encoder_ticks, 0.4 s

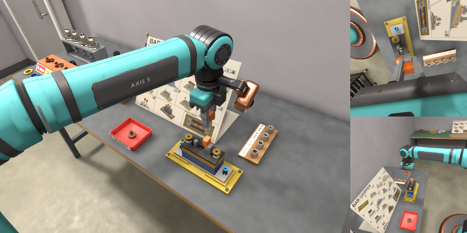R joints 33 1 94 0 85 74, 568 -330 192, 0 0 -100, 95 -30 0, 23. Camera 90 -457 666, 66 32 -68, 37 -93 -9
2425,2054,3114,2050,3019,2894,23

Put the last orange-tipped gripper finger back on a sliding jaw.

2414,2016,3196,2051,2978,2903,0
